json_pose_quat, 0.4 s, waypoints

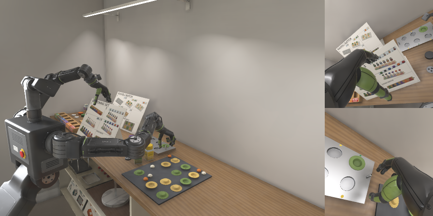R 622 -373 63, 1 0 -100, 92 -40 1, 62, tips 15 8 124, 24 85 125, 6 86 126, -10 40 64, -22 40 58. L 426 -13 318, 0 0 -100, -100 0 0, 96, tips 15 12 123, 21 -106 124, 4 -106 125, -13 -107 122, -28 -104 102. Base. Camera -457 -1135 645, 78 58 -25, 60 -80 3
{"right": {"position": [0.622, -0.373, 0.063], "rotation": [0.003, 0.835, 0.550, 0.006], "gripper": 0.062, "thumb": [0.015, 0.008, 0.124], "index": [0.024, 0.085, 0.125], "middle": [0.006, 0.086, 0.126], "ring": [-0.010, 0.040, 0.064], "little": [-0.022, 0.040, 0.058]}, "left": {"position": [0.426, -0.013, 0.318], "rotation": [0.001, 0.707, -0.707, -0.001], "gripper": 0.096, "thumb": [0.015, 0.012, 0.123], "index": [0.021, -0.106, 0.124], "middle": [0.004, -0.106, 0.125], "ring": [-0.013, -0.107, 0.122], "little": [-0.028, -0.104, 0.102]}, "base": [0.000, 0.000, 0.000]}

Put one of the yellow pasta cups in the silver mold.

{"right": {"position": [0.495, -0.467, 0.056], "rotation": [0.000, 0.833, 0.553, 0.002], "gripper": 0.063, "thumb": [0.015, 0.007, 0.124], "ring": [-0.010, 0.040, 0.066], "little": [-0.022, 0.039, 0.059]}, "left": {"position": [0.426, -0.013, 0.317], "rotation": [0.001, 0.708, -0.707, 0.000]}}
